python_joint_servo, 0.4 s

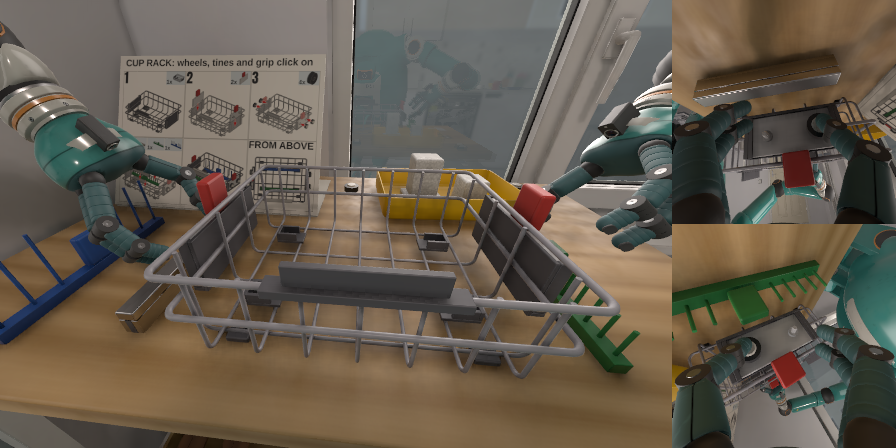R joints 18 64 -1 93 116 -100 -142, 342 -334 93, -21 75 -63, -87 15 47, 71, tips 0 -45 145, 12 44 147, -12 43 147. L joints 88 50 -89 75 -45 62 -10, 501 86 68, -22 -57 -79, 84 -52 14, 71, tips 0 45 146, 12 -44 147, -12 -44 147. Torso joints 475. Base. Head -16 31. Camera 194 -25 230, 82 -24 -51, -28 -96 0
right.servo_j([0.318, 1.125, -0.021, 1.620, 2.033, -1.744, -2.470])
right.gripper.move(0.071)
right.move_thumb(0.000, -0.045, 0.145)
right.move_index(0.012, 0.044, 0.147)
right.move_middle(-0.012, 0.043, 0.147)
left.servo_j([1.543, 0.881, -1.561, 1.302, -0.779, 1.083, -0.172])
left.gripper.move(0.071)
left.move_thumb(0.000, 0.045, 0.146)
left.move_index(0.012, -0.044, 0.147)
left.move_middle(-0.012, -0.044, 0.147)
torso.move(0.475)
base.move(0.000, 0.000, 0.000)
head.move(-0.285, 0.540)

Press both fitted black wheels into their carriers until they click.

right.servo_j([0.308, 1.129, -0.012, 1.636, 2.040, -1.742, -2.461])
right.gripper.move(0.072)
right.move_index(0.012, 0.043, 0.147)
right.move_middle(-0.012, 0.044, 0.147)
left.servo_j([1.542, 0.893, -1.562, 1.326, -0.782, 1.075, -0.166])
